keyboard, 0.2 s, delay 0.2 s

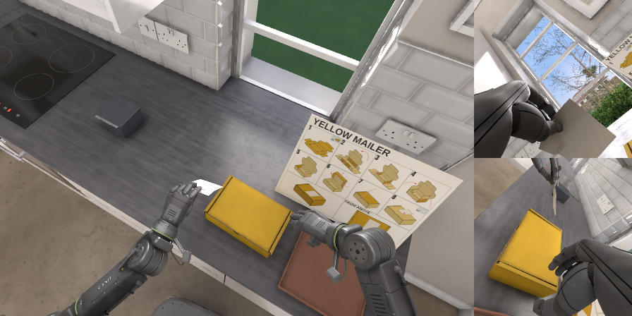R 207 686 164, -3 100 1, -68 -3 73, 44, tips 13 11 104, 17 68 106, 3 68 105, -10 68 102, -23 70 92. L -74 662 272, 36 53 77, -25 85 -47, 0, tips 13 -39 104, 18 -46 105, 2 -44 105, -9 -36 100, -23 -41 92. Base. Camera 844, 5 87 49, 100 -5 0

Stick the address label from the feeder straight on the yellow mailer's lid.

R> a6 f9 w10 x1 L> d44 f1 s9 i1 e3
